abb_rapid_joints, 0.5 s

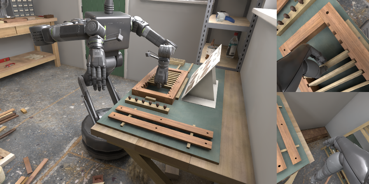R joints 97 54 -81 93 -121 83 -118, 591 -336 985, 0 0 -100, 91 -41 0, 96, tips 15 -12 123, 21 106 124, 4 106 125, -13 107 122, -28 104 102. L joints 70 20 -64 80 64 -99 -6, 497 101 827, -30 47 -83, -43 70 56, 0, tips 15 -39 124, 24 -54 126, 6 -55 125, -10 -43 56, -22 -41 51. Torso joints 241. Base. Camera 1270 -648 1333, -70 53 -47, 58 81 5
T_ROB_R: MoveAbsJ [97.2,54.2,-81.4,92.8,-120.9,82.6,-117.8], vmax, fine, tool0;
T_ROB_R: g_MoveTo 96.0;
T_ROB_R: Set_thumb [14.9,-12.1,123.1];
T_ROB_R: Set_index [21.1,105.7,124.2];
T_ROB_R: Set_middle [3.9,106.3,125.3];
T_ROB_R: Set_ring [-12.5,106.7,121.6];
T_ROB_R: Set_little [-28.2,104.4,102.2];
T_ROB_L: MoveAbsJ [70.4,19.7,-63.5,80.4,64.3,-99.1,-5.5], vmax, fine, tool0;
T_ROB_L: g_MoveTo 0.3;
T_ROB_L: Set_thumb [15.0,-39.1,124.1];
T_ROB_L: Set_index [23.8,-54.2,126.1];
T_ROB_L: Set_middle [6.0,-54.7,125.2];
T_ROB_L: Set_ring [-10.0,-43.2,55.8];
T_ROB_L: Set_little [-22.0,-41.5,50.7];
Set_torso [240.7];
Set_base [0.0,0.0,0.0];

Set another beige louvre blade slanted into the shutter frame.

T_ROB_L: g_MoveTo 6.0;
T_ROB_L: Set_thumb [15.0,-36.2,124.5];
T_ROB_L: Set_index [23.5,-57.8,126.3];
T_ROB_L: Set_middle [6.2,-58.0,125.7];
T_ROB_L: Set_ring [-10.1,-43.4,55.6];
T_ROB_L: Set_little [-21.7,-41.5,50.7];
